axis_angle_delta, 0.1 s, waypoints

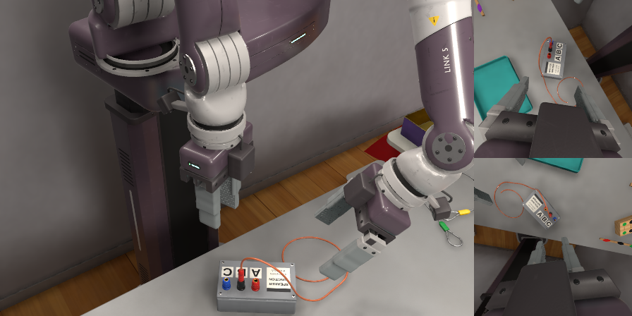R 281 -241 1011, 1 0 -100, 21 -98 1, 35. L 396 -135 950, -43 -40 -81, -67 74 -1, 94. Camera 663 -593 1527, -54 55 -64, 71 71 0

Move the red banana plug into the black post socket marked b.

right position: 0.0 0.0 0.0; rotation: 0.73 0.68 -0.10 0.6
left position: 0.2 0.0 0.0; rotation: 0.98 -0.05 -0.22 0.3
